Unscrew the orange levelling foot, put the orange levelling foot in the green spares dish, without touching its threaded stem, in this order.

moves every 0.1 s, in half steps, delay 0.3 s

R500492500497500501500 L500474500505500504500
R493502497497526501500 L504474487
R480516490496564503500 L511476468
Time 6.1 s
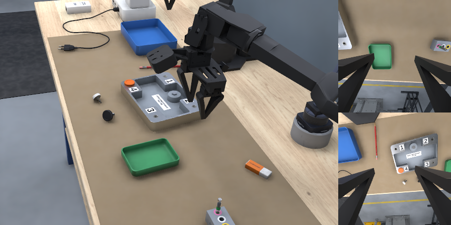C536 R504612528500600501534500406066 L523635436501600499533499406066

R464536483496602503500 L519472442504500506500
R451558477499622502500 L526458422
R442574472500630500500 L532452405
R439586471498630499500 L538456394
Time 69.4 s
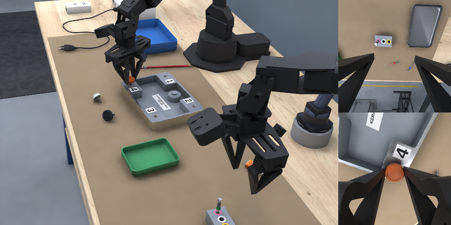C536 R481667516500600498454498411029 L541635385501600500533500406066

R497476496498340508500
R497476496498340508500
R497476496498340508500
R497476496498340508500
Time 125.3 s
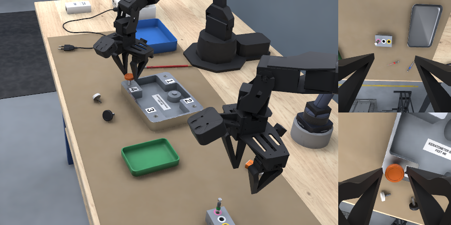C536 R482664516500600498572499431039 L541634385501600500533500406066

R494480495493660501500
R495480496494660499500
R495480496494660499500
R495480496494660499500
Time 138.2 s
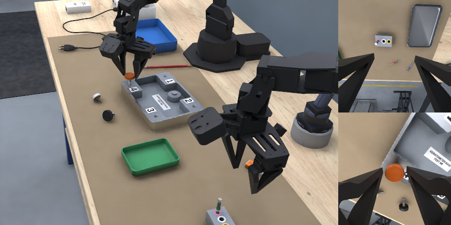C536 R482663516500600498586499449039 L541634385501600500533500406066

R495480496494658499500
R495480496494658499500
R495480496494658499500
R495480496494660499500
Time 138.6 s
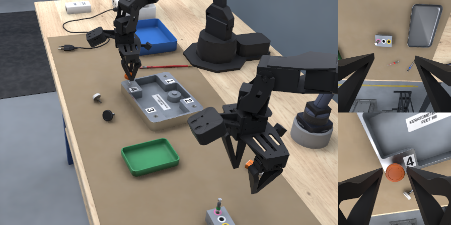C536 R482663516500600498513498401039 L541634385501600500533500406066

R494480495496660500500
R494480495496660500500
R494480495496660500500
R494480495496660500500
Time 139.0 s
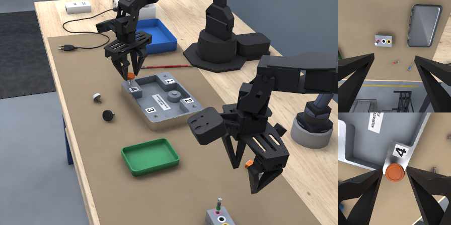C536 R482663516500600498431499428039 L541634385501600500533500406066

R494480495495652502500
R494480495495618502500
R494480495494578504483
R495480493494540504500
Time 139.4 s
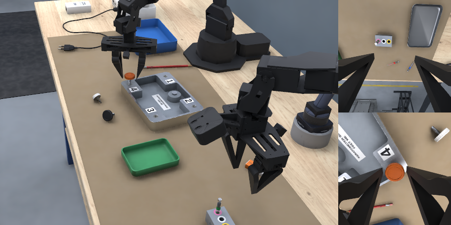C536 R482663516500600498400500498039 L541634385501600500533500406066

hold
R494480495
R494480495496496505500
R494480495497452507500
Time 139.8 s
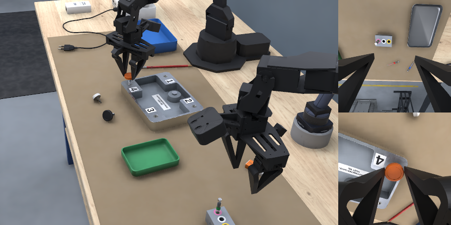C536 R482663516500600498419501559029 L541634385501600500533500406066

R494480495497404507490
R494480495497364510500
R494480495497346510500
R495480496497342510500
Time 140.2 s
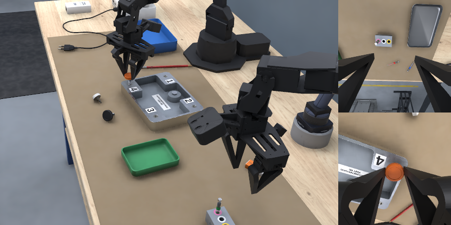C536 R482663516500600498418501557029 L541634385501600500533500406066

R495480496497340510500
R495480496498340508500
R495480496498340508500
R495480496498340508500
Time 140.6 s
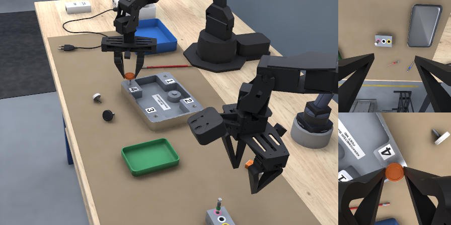C536 R482663516500600498400500492029 L541634385501600500533500406066

R497480496498340508500
R497480496498340508500
R497480496498340508500
R497480496498340508500
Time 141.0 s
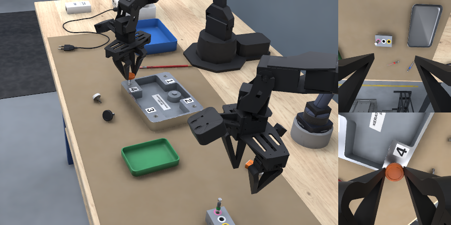C536 R481663516500600498454498411029 L541634385501600500533500406066

R497480496498340508500
R497480496498340508500
R496480498498340508500
R496480498498340508500
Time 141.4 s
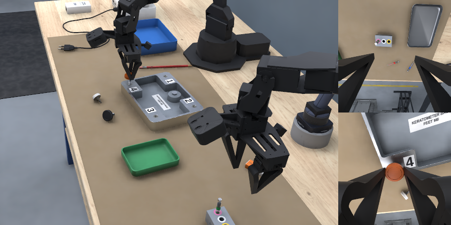C536 R481663516499600498530498405029 L541634385501600500533500406066

R496480498498342508500
R496480498498342508500
R496480498498342508500
R495480497498342508500
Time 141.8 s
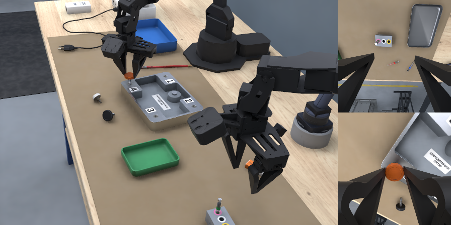C536 R481663515500600498597500475029 L541634385501600500533500406066

R495480497497342510500
R495480497497342510500
R495480497497342510500
R495480497497342510500
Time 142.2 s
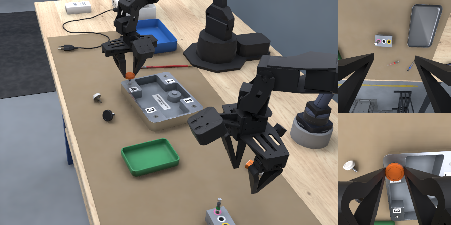C536 R482663516500600498580501560029 L541634385501600500533500406066

R493478497497346510500
R493476497498380508500
R495472497497422507500
R493464497497460507500
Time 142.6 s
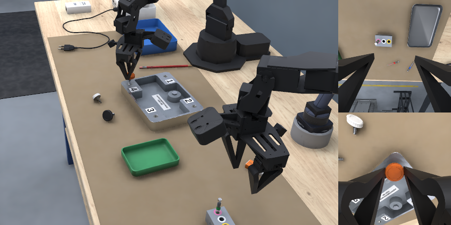C536 R482663516500600498503502600029 L541634385501600500533500406066

R494456495
R494444495
R494436495
R492440494
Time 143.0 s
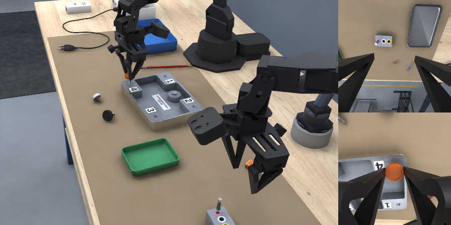C536 R482663516500600498451502587029 L541634385501600500533500406066

hold
hold
hold
R496448480492520507500
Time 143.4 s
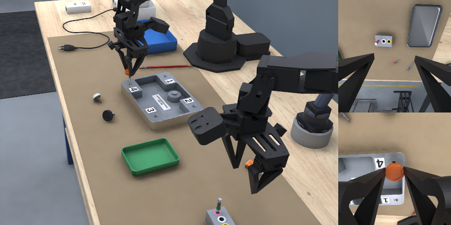C536 R482659516501600499449501586029 L541634385501600500533500406066

R499434464490540506500
R506426441488564506500
R514430420487578505500
R520438403485590504500
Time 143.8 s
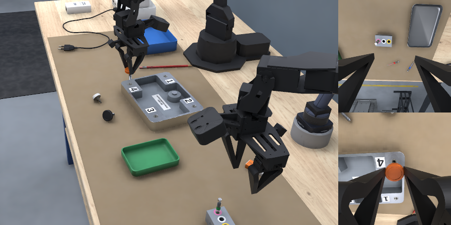C536 R482658516501600499450501586029 L541634385501600500533500406066

R524452390486598502500
R529466379487606498500
R531478371487612494500
R534484365486614493500
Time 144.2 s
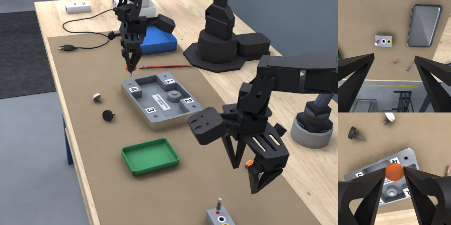C536 R484651507499600496488504599029 L541634385501600500533500406066

R535490362486616491500
R537494363485618490500
R537498363485616489500
R534502368485612489500
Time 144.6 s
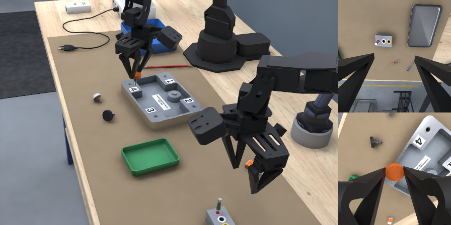C536 R488648489497600491548509587029 L541634385501600500533500406066

R532504373485606489500
R528506381485600489500
R526506390485594489500
R523508402487582489500
